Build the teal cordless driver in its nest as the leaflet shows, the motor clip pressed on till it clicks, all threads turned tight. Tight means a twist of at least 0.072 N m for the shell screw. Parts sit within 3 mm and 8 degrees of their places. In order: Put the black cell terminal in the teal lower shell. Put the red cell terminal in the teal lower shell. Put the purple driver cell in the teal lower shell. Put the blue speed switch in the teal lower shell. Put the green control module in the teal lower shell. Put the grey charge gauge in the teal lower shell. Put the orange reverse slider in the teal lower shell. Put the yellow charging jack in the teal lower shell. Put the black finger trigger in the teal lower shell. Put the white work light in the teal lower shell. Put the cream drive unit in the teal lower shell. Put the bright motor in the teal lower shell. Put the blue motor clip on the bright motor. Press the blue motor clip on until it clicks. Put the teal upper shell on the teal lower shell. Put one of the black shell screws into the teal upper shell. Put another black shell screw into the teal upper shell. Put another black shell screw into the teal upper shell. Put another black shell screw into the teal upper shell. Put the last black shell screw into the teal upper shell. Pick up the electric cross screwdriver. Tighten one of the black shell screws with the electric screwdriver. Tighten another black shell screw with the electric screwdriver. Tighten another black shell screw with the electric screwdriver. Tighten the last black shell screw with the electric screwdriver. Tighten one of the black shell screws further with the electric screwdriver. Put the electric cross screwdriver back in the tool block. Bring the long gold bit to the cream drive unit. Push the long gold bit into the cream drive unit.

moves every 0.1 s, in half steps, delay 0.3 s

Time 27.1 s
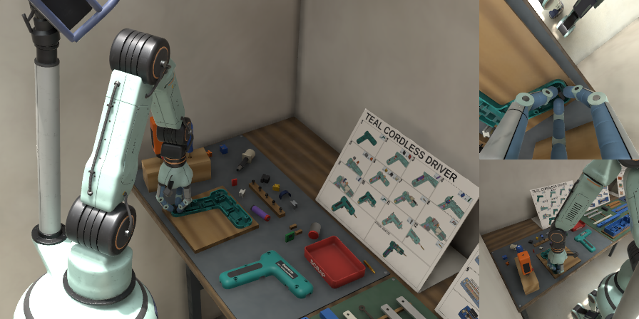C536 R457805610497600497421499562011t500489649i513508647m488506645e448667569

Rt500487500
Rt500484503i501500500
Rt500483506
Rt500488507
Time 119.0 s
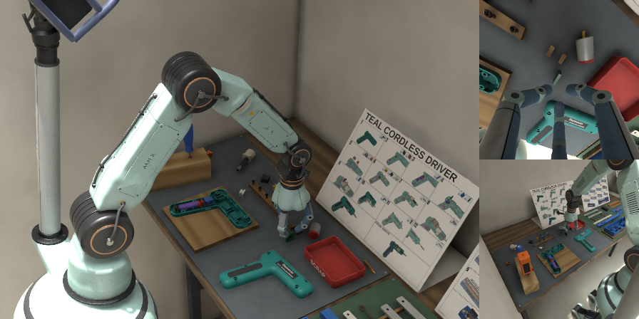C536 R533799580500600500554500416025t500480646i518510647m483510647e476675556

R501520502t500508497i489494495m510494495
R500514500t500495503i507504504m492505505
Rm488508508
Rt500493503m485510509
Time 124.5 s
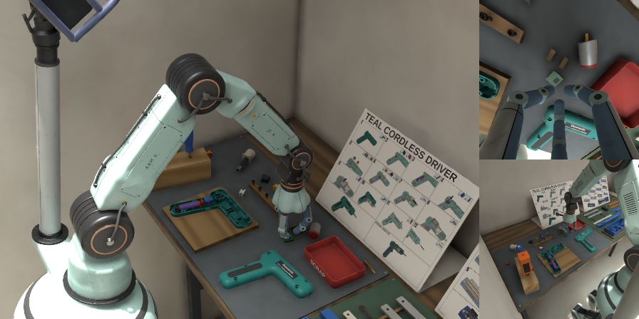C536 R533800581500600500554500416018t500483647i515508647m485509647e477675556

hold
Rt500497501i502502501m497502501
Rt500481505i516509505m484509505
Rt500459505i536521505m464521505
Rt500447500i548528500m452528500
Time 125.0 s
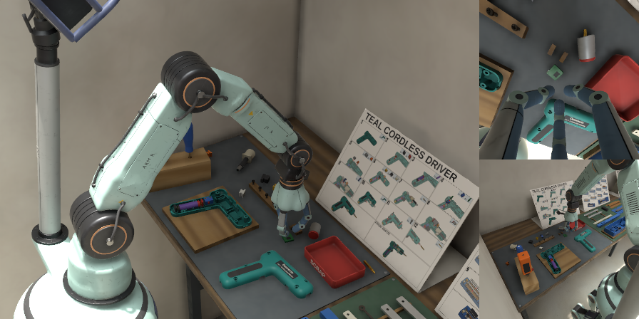C536 R532798580500600500554500416018t500483647i515508647m485509647e475674555

Rt500455495i542524495m458524495
Rt500473494
Rt500487496
hold
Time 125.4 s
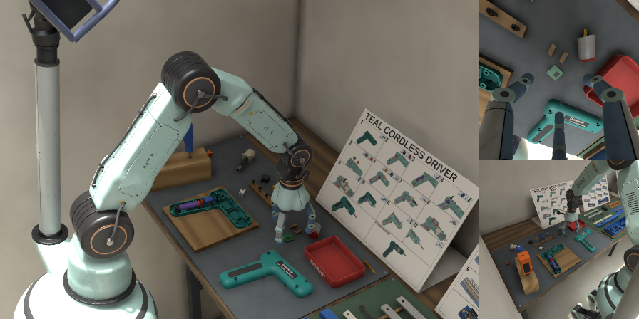C536 R532798580499600500554500416108t500437651i553531652m447531652e475674555

hold
Rt500500501
Rt500501500
R500500500499494498500t500514500i489494500m510494500
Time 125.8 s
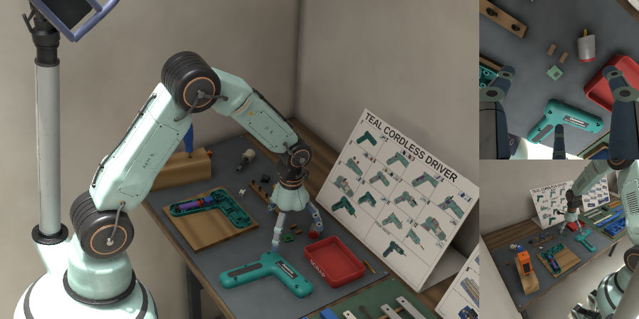C536 R532798580499600500554500416142t500418646i571541647m430541647e475674555

R500500500499486498500t500513500
R499502503500474500500t500511500i490495500m509494500
R499506503500456500500t500507499i491495499m509495499
R497510503500442500500t500505500i490494500m509495500
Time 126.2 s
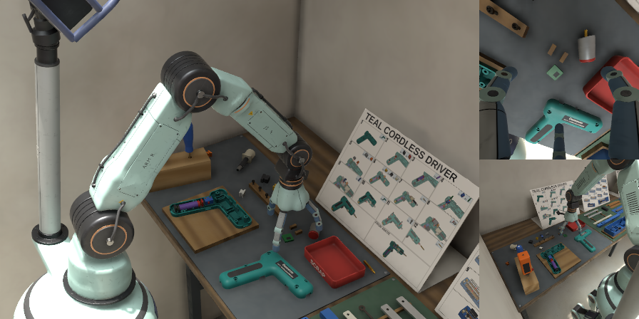C536 R532798580500600500557500418134t500425647i565537647m435538647e475674555

R498510505500432500500t500505500i490494500m510495500
R498510505500426500500t500506500i489494500m510494500
R498510505500424500500t500507500i490494500m510494500
R496510506500424500500t500508500i490494500m510494500
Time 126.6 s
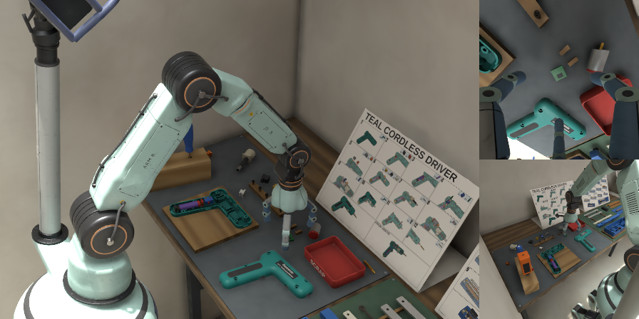C536 R532800580500600500582500443110t500435647i553531647m446531647e476674556

R496510506500426500500t500508500i490494496m510494498
R498508505500434500500t500509500i490494492m510494494
R499508503500444500500t500509500i489494488m510494490
R499506503500458500500t500509499i489494489m511494488
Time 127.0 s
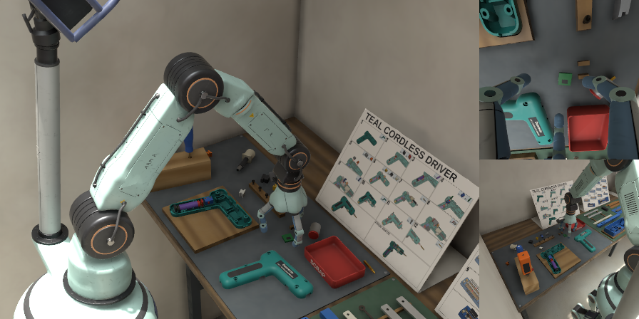C536 R531802582500600500600500497086t500443647i541524647m458524647e477675557

R499504503500472500500t500512493i490494493m510494491
R499502503502484499500t500512489i497498497m508495495
R500500500t500512488i496498500m502499499
Rt500511492i498499500m503499500
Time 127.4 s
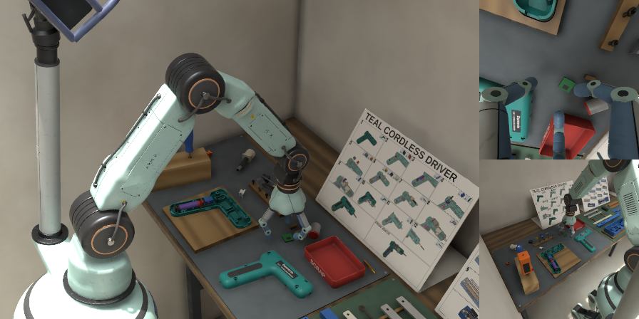C536 R531803582499600500594501534057t500455646i527516634m472516635e477676558

Rt500509496m502499500
Rt500503501i497498498m504498498
Rt500502501i489493494m511493494
Rt500498499i500499500m500499500
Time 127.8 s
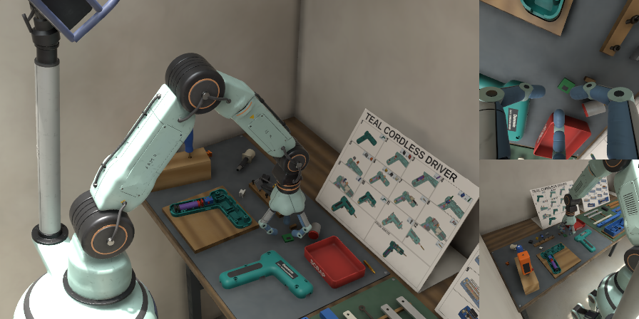C536 R531804583500600501592500538040t500470633i523513633m477514633e477676557

R500504500t500504498i501500501m499500501
R500510500t500502499i505503503m494503503
R500512500
R500510500
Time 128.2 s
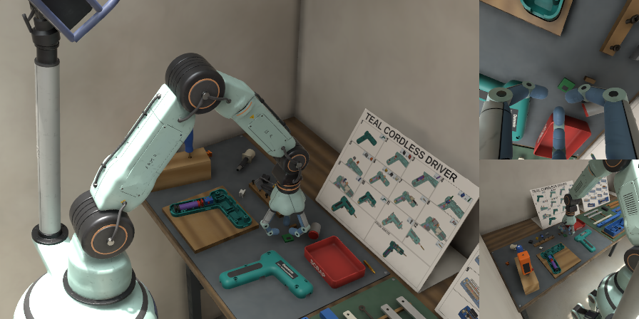C536 R531804583500600501592500538030t500472633i518510630m482510630e477676557

R500506500
Ri501501500
hold
hold
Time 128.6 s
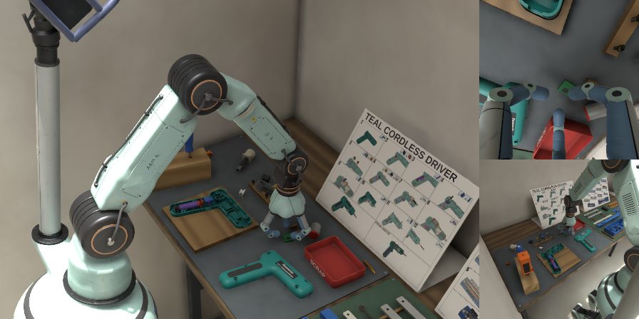C536 R531806582500600501592500538034t500475633i521512632m478512632e478677558

R500502500
R498504501
R497508503
R494514507497502499500
R492520507497504499500
R494522507
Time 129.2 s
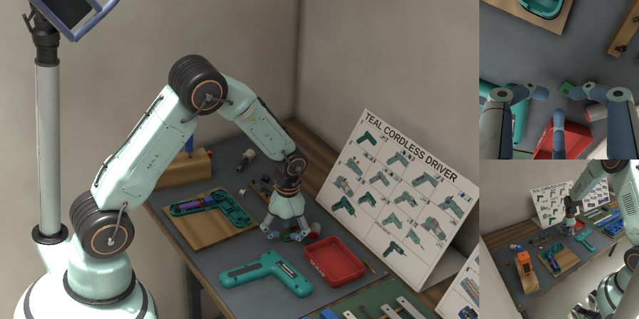C536 R531807583500600501592500538035t500475633i522513632m478512632e479678558

R497522503
R498514501
hold
hold
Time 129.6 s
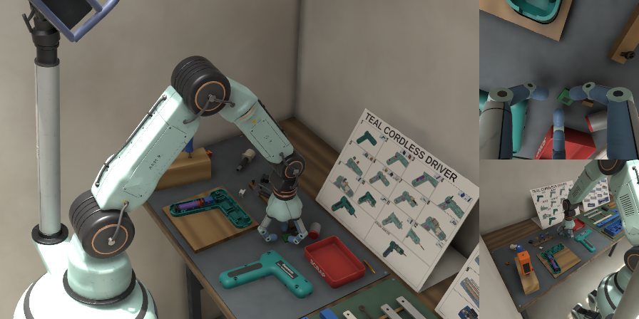C536 R529811584500600500593500537035t500475633i522513632m478512632e480679560

hold
R500502500
R500506500
R500508500
R500508500
R500508500
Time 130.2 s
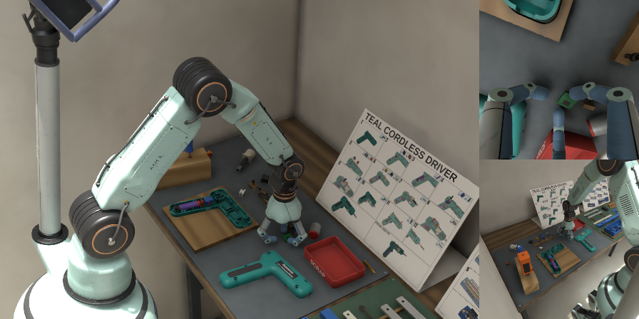C536 R529812584500600500593500537035t500475633i522513632m478512632e481680561

R500508500
R500500500
hold
hold
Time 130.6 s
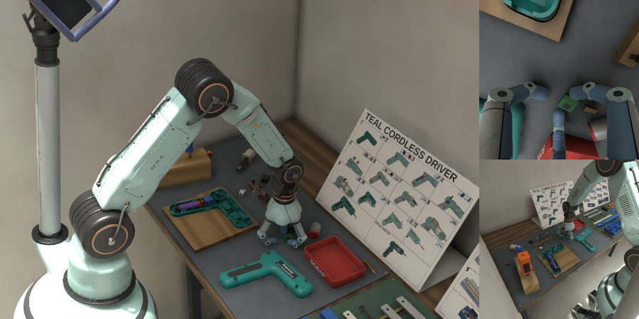C536 R529814584500600500593500537035t500475632i522513632m478512632e482681561

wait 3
Rt500505500i496498500m504498500
hold
Ri496498500m504498500
Rt500499500i499499500
Rt500500499i497498498m504498498
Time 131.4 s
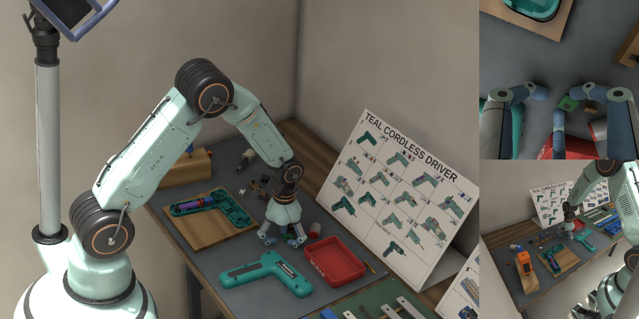C536 R529814584500600500593500537034t500476633i522513632m478512633e482681561

Rt500501498i496498497m504498497
Rt500503498i495498497m505498497
Rt500502499i495498498
hold
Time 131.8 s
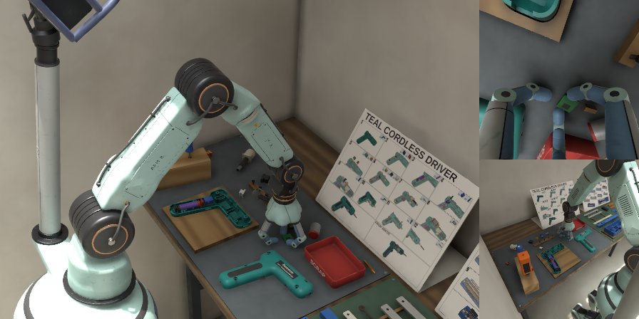C536 R529814584500600500593500537028t500478632i520511633m481510633e482681561

hold
hold
hold
hold
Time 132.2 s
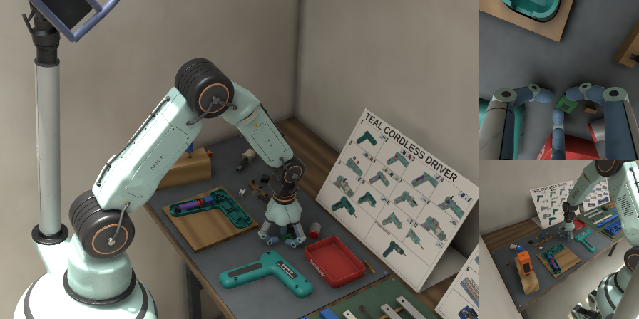C536 R529814584500600500593500537025t500481631i519509632m482509631e482681561

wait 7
R500498500
R500494500
R500492500
R500492500
R500492500
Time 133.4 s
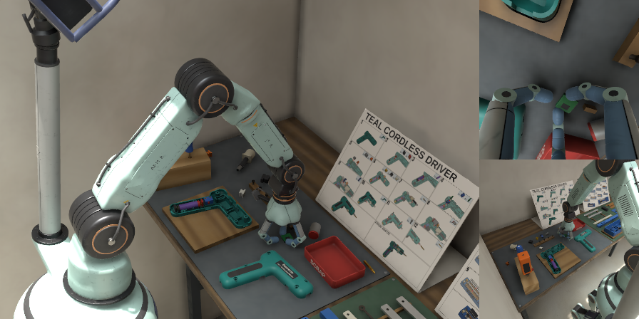C536 R529814584500600500593500537024t500481631i519509632m482509631e482681561

R500494500
R500496500
hold
hold
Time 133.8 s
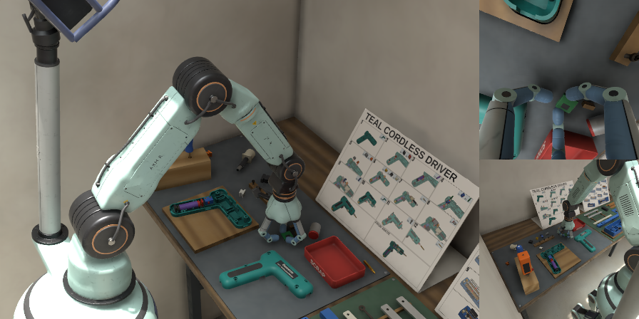C536 R529812584500600500593500537024t500481631i519509632m482509631e481680561

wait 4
R498490501
R494478500
R478464498500498500500
R456458497500496500500
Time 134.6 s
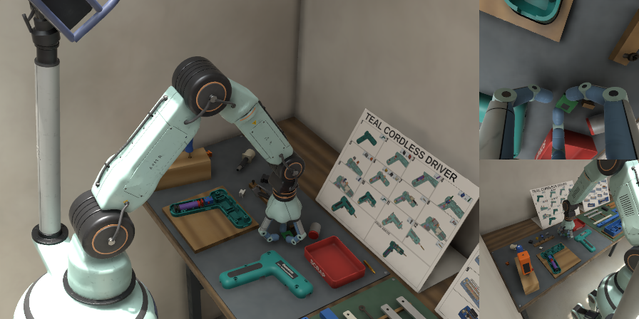C536 R529811584500600500593500537024t500481631i519509632m482509631e480680560

R435470499500494500500
R418486499500492500500
R411496496499492503500
R411500496499494503500
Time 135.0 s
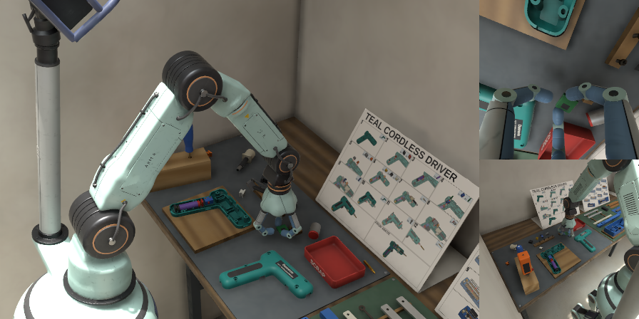C536 R524805584501600500593500538024t500481631i519509632m482509631e474674558

R411500496500494500500
R411500497500492500500
R411504497501492502500
R415508496501492502500
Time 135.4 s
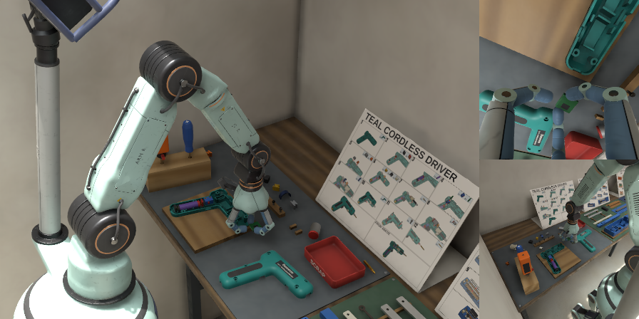C536 R505803583500600499590500543024t500481631i519509632m482509631e464668556

R432518496
R452528499499496503500
R477528500
R492522501
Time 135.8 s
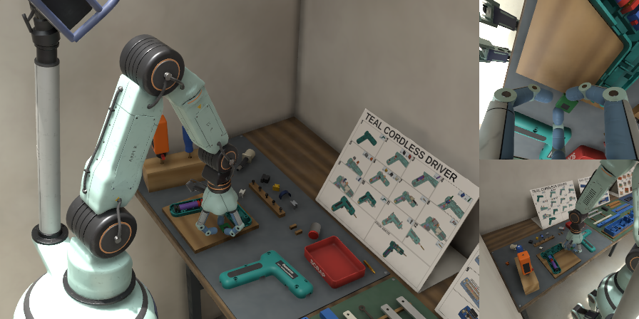C536 R486804583501600500588499548024t500481631i519509632m482509631e455664554

R497512499
hold
hold
hold
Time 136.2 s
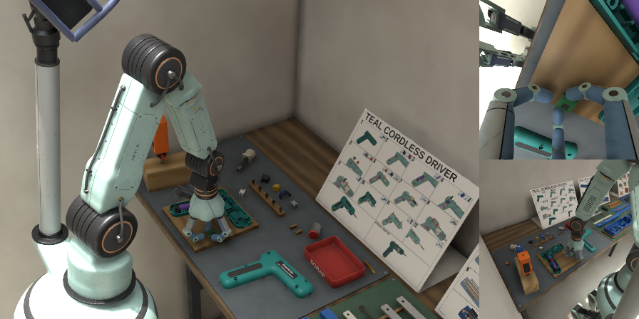C536 R480809583500600499587500550024t500481631i519509632m482509631e457666558

hold
R500502500
R500504500
R500504500
R500506500
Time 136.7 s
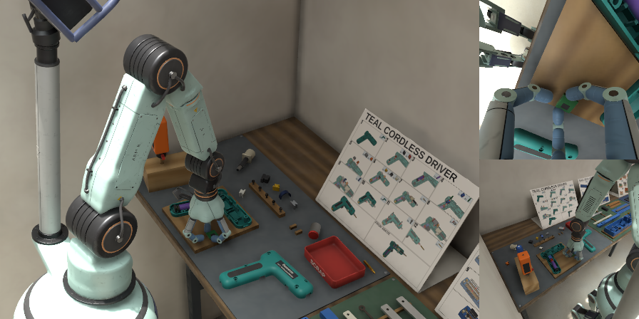C536 R479810583500600499587501550024t500481631i519509632m482509631e458666558

R500508500
R500506500
R500500500
hold
